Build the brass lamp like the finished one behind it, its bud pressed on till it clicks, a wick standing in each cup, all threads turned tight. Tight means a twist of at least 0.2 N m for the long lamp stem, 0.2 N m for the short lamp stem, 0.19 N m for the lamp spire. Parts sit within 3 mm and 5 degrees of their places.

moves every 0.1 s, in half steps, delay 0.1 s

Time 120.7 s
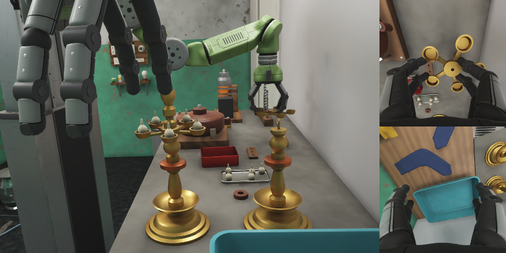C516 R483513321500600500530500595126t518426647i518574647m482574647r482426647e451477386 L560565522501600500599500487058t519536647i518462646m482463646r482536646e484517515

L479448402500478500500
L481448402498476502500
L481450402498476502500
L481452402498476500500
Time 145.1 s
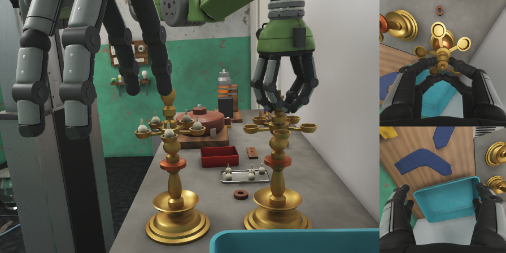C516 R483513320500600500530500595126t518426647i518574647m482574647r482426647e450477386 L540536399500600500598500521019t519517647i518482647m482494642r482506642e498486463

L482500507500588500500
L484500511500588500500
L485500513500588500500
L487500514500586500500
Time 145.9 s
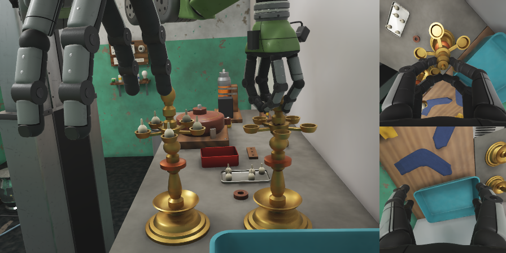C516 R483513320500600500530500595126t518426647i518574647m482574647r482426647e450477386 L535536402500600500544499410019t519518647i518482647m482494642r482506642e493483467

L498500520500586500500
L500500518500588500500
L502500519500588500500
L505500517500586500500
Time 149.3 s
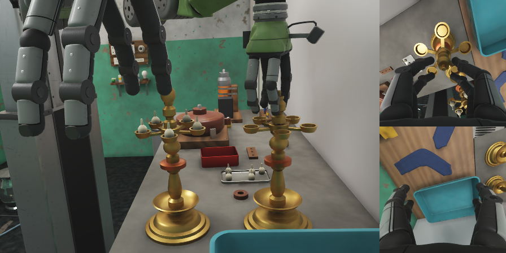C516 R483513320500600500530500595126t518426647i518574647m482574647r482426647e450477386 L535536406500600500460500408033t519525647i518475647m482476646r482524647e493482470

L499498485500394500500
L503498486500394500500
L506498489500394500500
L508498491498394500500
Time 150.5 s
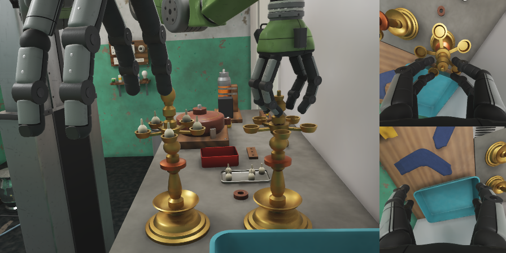C516 R483513320500600500530500595126t518426647i518574647m482574647r482426647e450477386 L541536400500600500590500543033t519525647i518475647m482476646r482525647e498490463

L507498516500394500500
L505498517500394500500
L502498519500394500500
L500498520500394500500
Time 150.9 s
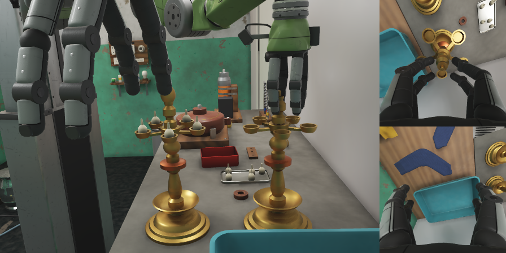C516 R483513320500600500530500595126t518426647i518574647m482574647r482426647e450477386 L543535403500600500532500595033t519525647i518475647m482476646r482525647e500493464

L496498520500394500500
L494498517500394500500
L491498516500394500500
L487500516500394500500t500497499i500503499m500501500r500498500
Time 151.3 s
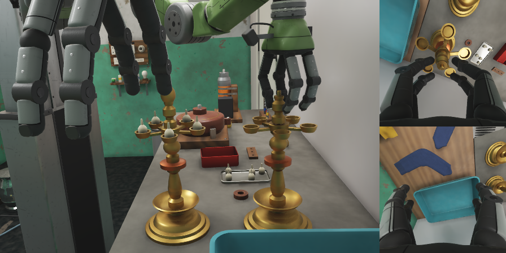C516 R483513320500600500530500595126t518426647i518574647m482574647r482426647e450477386 L543535406500600500454500589033t519525647i518475647m482476646r482525647e499497466

L485498511500394500500t500494500i500506500m500504500r500495500
L484498509500396500500
L488498508500430500500t500495500i500505500m500504500r500495500
L495500505500472500500t500494500i500506500m500504500r500495500
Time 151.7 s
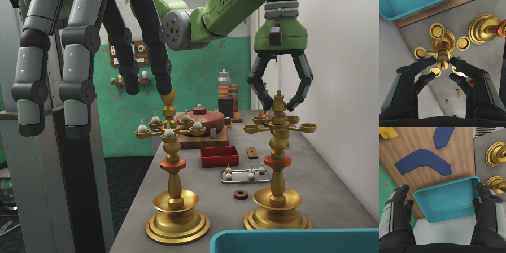C516 R483513320500600500530500595126t518426647i518574647m482574647r482426647e450477386 L541535408500600500404500528024t519520647i518480647m482478646r482521647e498500467

Lt500497500i500501500m500504500r500495500
Lt500500499m500504500r500495500
Li500500499m500504500r500495500
Lm500504500r500495500
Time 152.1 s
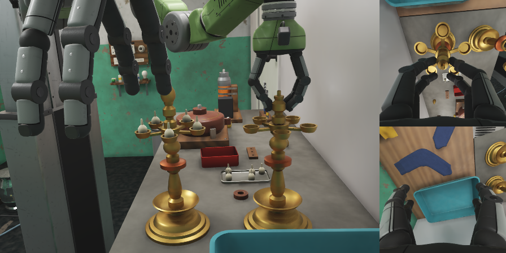C516 R483513320500600500530500595126t518426647i518574647m482574647r482426647e450477386 L540535409500600500401500516022t519518647i518480647m482482646r482516647e498501467

L500498502500504500500m500504500r500495500
L502496500500532500500t499500500m500504500r500495500
L508496500500568500500m500504500r500495500
L511498498498588500500m500504500r500495500
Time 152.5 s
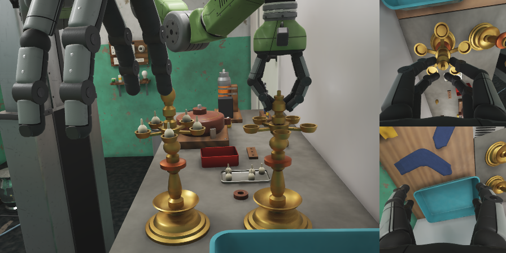C516 R483513320500600500530500595126t518426647i518574647m482574647r482426647e450477386 L540535408500600500404500526023t519519646i518480647m482487646r482510647e498500467

L509498496498592500500m500505500r500495500
L507498493500592500500m500505500
L506498491500594500500m500505500
L502498490500594500500t501499500i500503499m500502499r500497499
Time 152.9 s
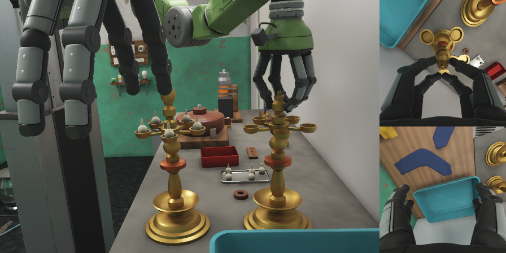C516 R483513320500600500530500595126t518426647i518574647m482574647r482426647e450477386 L543535407500600500441500581024t518520646i518480647m482491647r482506647e499498466

L500498490500592498500t501492498i500512496m500510495r500488494
L498498489498592498500t500487495i500520492m500518490r500480489
L496498489498594500500t500485494i500524490m500522488r500477486
L494498491500594500500
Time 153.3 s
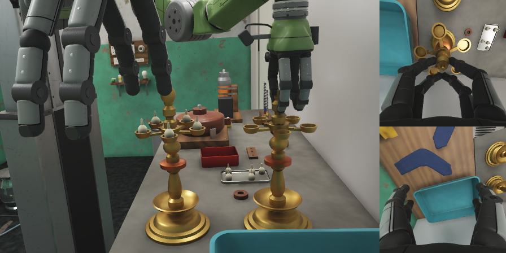C516 R483513320500600500530500595126t518426647i518574647m482574647r482426647e450477386 L544535404500600500508500600020t519517646i518482646m482493646r482504646e500495464

L491498492500592500500t500485494m500522488r500477487
L489498494500592500500
L487498495500592500500
L486498497500594500500
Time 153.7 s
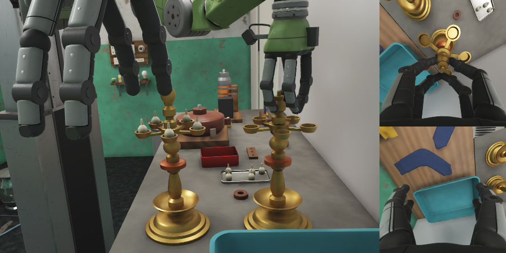C516 R483513320500600500530500595126t518426647i518574647m482574647r482426647e450477386 L542536401500600500571500571019t518517646i518482646m482493646r482503646e499492463

L484498499500594500500
L484498501500594500500
L483498505500592500500
L484498507500594500500
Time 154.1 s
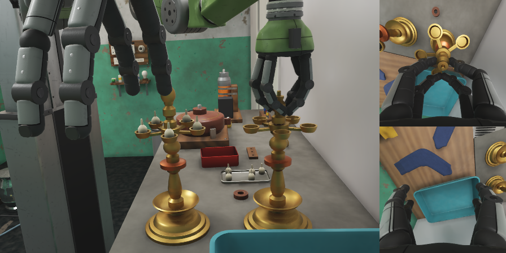C516 R483513320500600500530500595126t518426647i518574647m482574647r482426647e450477386 L540536399500600500600500508018t518517646i518483646m482493646r482503646e498490463

L484498509500592500500
L485498511500592500500
L487498514500594500500
L489498516500594500500
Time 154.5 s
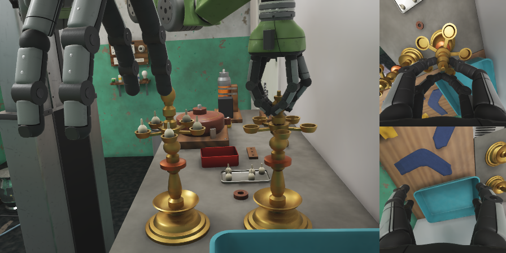C516 R483513320500600500530500595126t518426647i518574647m482574647r482426647e450477386 L537536400500600500581500441018t518517646i518483646m482493646r482503646e495488464

L491498516500592500500
L493498517500592500500
L494498519500594500500
L498498520500594500500
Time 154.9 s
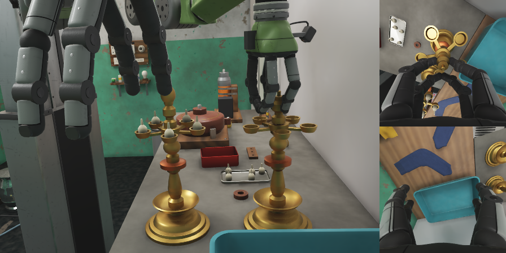C516 R483513320500600500530500595126t518426647i518574647m482574647r482426647e450477386 L535536403500600500524500403018t519517646i518483646m482493646r482503646e494487467

L500498518500592500500
L503498517500592500500
L505498517500594500500t500487495i500518493m500519491r500481490
L507498516500592498500t500494498i500508497m500508496r500492496
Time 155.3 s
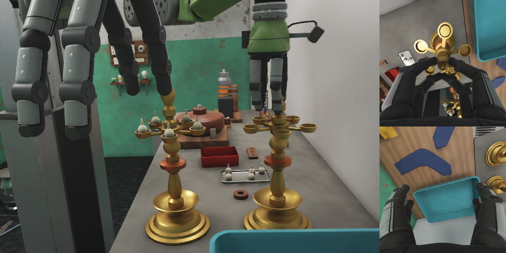C516 R483513320500600500530500595126t518426647i518574647m482574647r482426647e450477386 L535536406500600500455500411018t519518646i518483646m482493646r482503646e493484470

L507498514500588498500t500501500i500499500m500499500r500501500
L501498506500526500500t500501500
L492498498500446500500t500502500i500499500m500498500r500501500
L489498492500402500500t500502500i500498500m500498500r500502500
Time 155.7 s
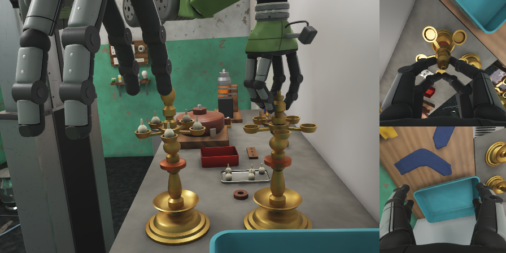C516 R483513320500600500530500595126t518426647i518574647m482574647r482426647e450477386 L537536408500600500417500444022t519519647i518481646m482491646r482505647e493482471

L490498488500394500500t500504500i500496500m500496500r500504500
Re500502498 L493498486500394500500t500509500i500491500m500486500r500515500e502494488
L496498487498394500500t500507500i500494500m500486500r500518500e502494488
L498500487498392500500t500503500i500497500
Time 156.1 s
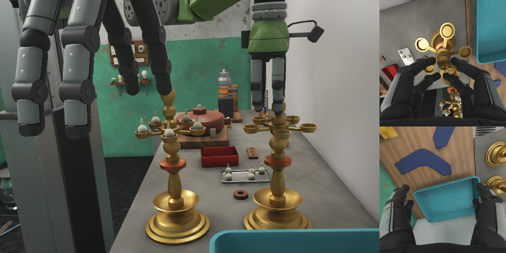C516 R483513320500600500530500595126t518426647i518574647m482574647r482426647e451477386 L535536405500600500479500402031t519524647i518477646m482487646r482510647e493484469

L500500488500392500500t500498500i500501500
L506496489500394500500t500497500
L508498489500394500500
L512498492498394500500
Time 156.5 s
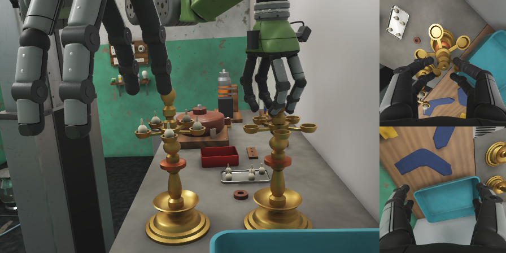C516 R483513320500600500530500595126t518426647i518574647m482574647r482426647e451478386 L536536402500600500556500417035t519526647i518475646m482476646r482524647e494486466

L513498495498394500500
L513498498500392500500
L514498501500392500500
L515498505500394500500
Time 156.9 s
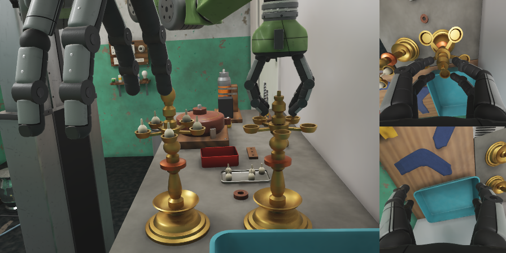C516 R483513320500600500530500595126t518426647i518574647m482574647r482426647e451478386 L539536400500600500599500484034t519525647i518475646m482476646r482525647e497488463

L515498507498394500500
L512498511498394500500
L509498514500394500500
L507498516500394502500
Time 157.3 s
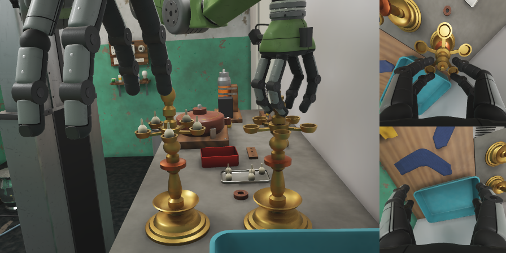C516 R483513320500600500530500595126t518426647i518574647m482574647r482426647e451478386 L542536400500600500580500560034t519525647i518475646m482476646r482525647e499491463

L507498518500392500500
L504498519500392500500
L500498518500394500500
L496498520500394500500
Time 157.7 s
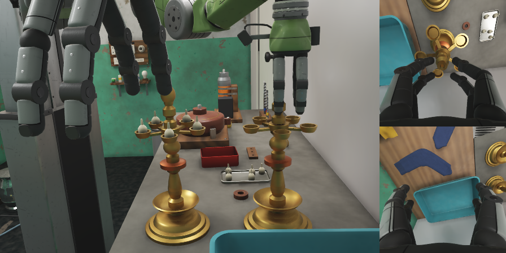C516 R483513320500600500530500595126t518426647i518574647m482574647r482426647e450478386 L544536404500600500512500599034t519525647i518475646m482476646r482525647e500494464

L492500519500394500500
L489500516500394500500
Re502502498 L487498514500394500500t500498500i500501500m500501500r500498500e494506507
L485498511500394500500t500495500i500504500m500504500r500495500e493506505
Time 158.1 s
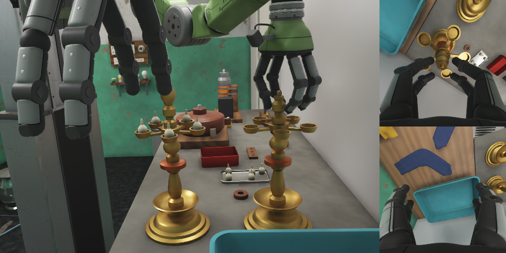C516 R483513320500600500530500595126t518426647i518574647m482574647r482426647e451478386 L543536407500600500436500577034t519525647i518475646m482476646r482525647e499498466

L484498511500398500500t500495500e493512505
L488500508500430500500t500495500i500504500m500504500r500495500e495510503
L495496503498472500500t500495500i500504500m500504500r500495500
Lt500495500i500504500m500504500r500495500
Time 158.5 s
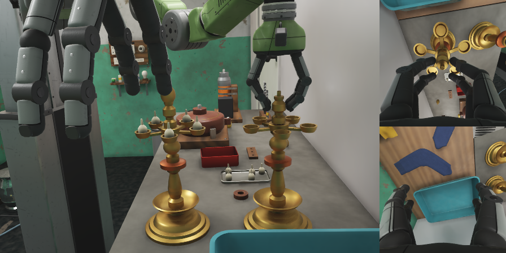C516 R483513320500600500530500595126t518426647i518574647m482574647r482426647e451478386 L540536409500600500402500519025t519520647i518479646m482479646r482520647e497500467

L499500504t500499500i500504500m500504500r500495500
Li500499500m500504500r500495500
Lm500504500r500495500
Lm500504500r500495500
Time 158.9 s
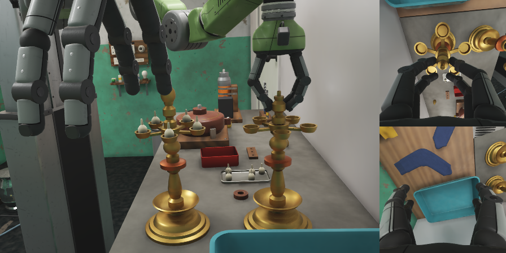C516 R483513320500600500530500595126t518426647i518574647m482574647r482426647e451478386 L540536408501600499401501517022t519519647i518480647m482484646r482515647e497500468

L499498504500502500500m500504500r500495500
L504498501500532500500m500504500r500495500
L508498500500568500500m500504500r500495500
L511498496500588500500m500504500r500495500
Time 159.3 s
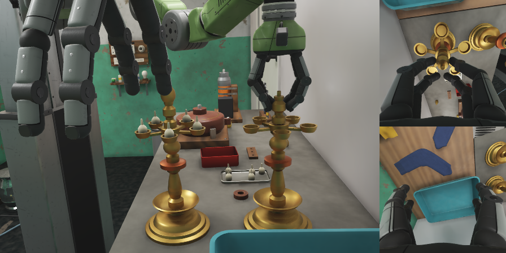C516 R483513320500600500530500595126t518426647i518574647m482574647r482426647e451478386 L540536408500600500403500526024t519519647i518479647m482488646r482509647e497500467

L511498494500592500500m500504500
L507498493500592500500m500505500
L506496491500594500500m500505500
L504496491500594500500t500494498i500508498m500507497r500492496
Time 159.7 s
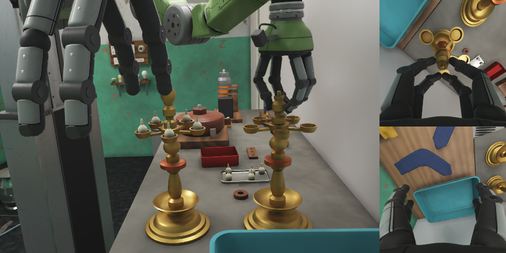C516 R483513320500600500530500595126t518426647i518574647m482574647r482426647e451478386 L543536407500600500441500581024t519519647i518479647m482491647r482506647e499496466

L502498488498592500500t500487495i500517494m500515492r500482491
L498500489498592498500t500482493i500524490m500522487r500475486
L496498489498594498500
L494498489500594500500
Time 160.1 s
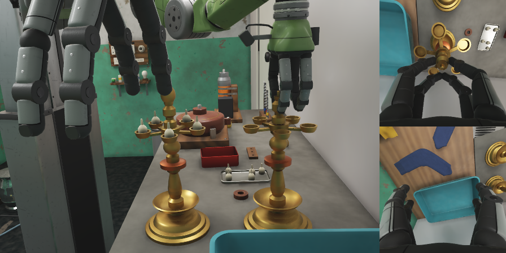C516 R483513320500600500530500595126t518426647i518574647m482574647r482426647e451478386 L544536404500600500508500600019t519516646i518481646m482493646r482504646e500493464

L490498490500592500500
L487498491500592500500
L485498493500592500500
L484498497500592500500
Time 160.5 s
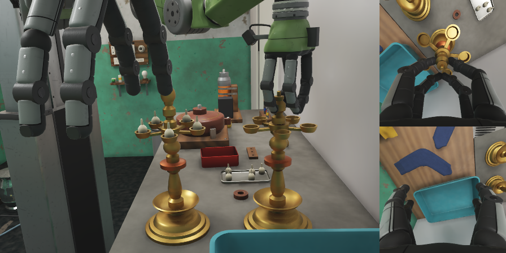C516 R483513320500600500530500595126t518426647i518574647m482574647r482426647e451478386 L543536401500600500571500570019t519516646i518481646m482494646r482504646e499490463

L482498498500594500500
L482498500500594500500
L483498505500592500500
L482498509500592500500
